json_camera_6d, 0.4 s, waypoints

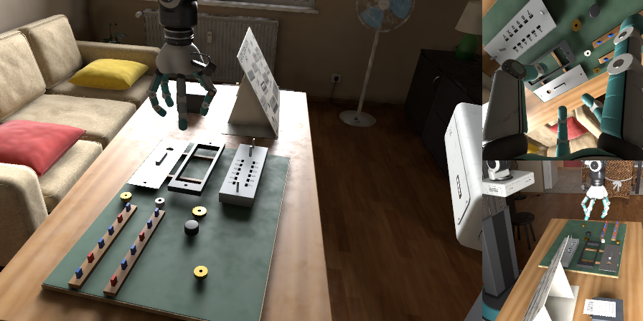R -137 -123 859, -5 84 54, -99 -13 10, 77, tips 0 -51 146, 110 -36 132, 26 36 147, -26 35 147, -110 -36 132. Base. Camera 591, 5 -85 -53
{"arm": {"position": [-0.137, -0.123, 0.859], "rotation": [-0.154, 0.523, -0.838, -0.987, -0.126, 0.102], "gripper": 0.077, "thumb": [0.000, -0.051, 0.146], "index": [0.110, -0.036, 0.132], "middle": [0.026, 0.036, 0.147], "ring": [-0.026, 0.035, 0.147], "little": [-0.110, -0.036, 0.132]}, "base": [0.000, 0.000, 0.000]}

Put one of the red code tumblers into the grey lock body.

{"arm": {"position": [-0.198, -0.054, 0.784], "rotation": [-0.185, 0.514, -0.838, -0.981, -0.147, 0.127], "gripper": 0.051, "thumb": [0.000, -0.034, 0.147], "index": [0.112, -0.037, 0.129], "middle": [0.018, 0.026, 0.147], "ring": [-0.018, 0.025, 0.147], "little": [-0.112, -0.037, 0.130]}, "base": [0.000, 0.000, 0.000]}
